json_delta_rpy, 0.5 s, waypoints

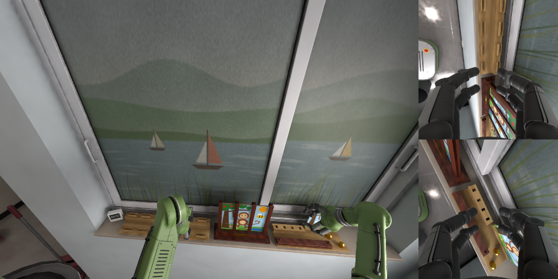R 664 -313 1081, 41 38 -83, 91 -22 35, 38, tips 19 -27 146, 18 27 146, -18 27 146, -18 -27 147. L 452 228 1129, 41 8 -91, 89 18 42, 31, tips 19 24 147, 18 -24 147, -18 -24 146, -18 24 147. Base. Camera 122 25 1725, 86 25 -45, 28 -96 0

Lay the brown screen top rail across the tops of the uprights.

{"right": {"position": {"x": -17.4, "y": -14.3, "z": -122.8}, "rotation": {"roll": -24.9, "pitch": 16.1, "yaw": 14.4}, "thumb": {"thumb_x": 0.0, "thumb_y": -0.1, "thumb_z": 0.0}, "index": {"index_x": 0.0, "index_y": 0.1, "index_z": -0.1}, "middle": {"middle_x": 0.0, "middle_y": 0.1, "middle_z": -0.1}, "ring": {"ring_x": 0.0, "ring_y": -0.1, "ring_z": -0.1}}, "left": {"position": {"x": -0.2, "y": -0.2, "z": -2.0}, "rotation": {"roll": 0.0, "pitch": 0.1, "yaw": 0.0}, "thumb": {"thumb_x": 0.0, "thumb_y": -0.4, "thumb_z": 0.0}, "index": {"index_x": 0.0, "index_y": 0.0, "index_z": 0.1}, "middle": {"middle_x": 0.0, "middle_y": -0.1, "middle_z": -0.1}, "ring": {"ring_x": 0.0, "ring_y": -0.1, "ring_z": 0.1}}, "base": {"forward": -0.1, "left": 0.0, "turn_left": 0.0}}
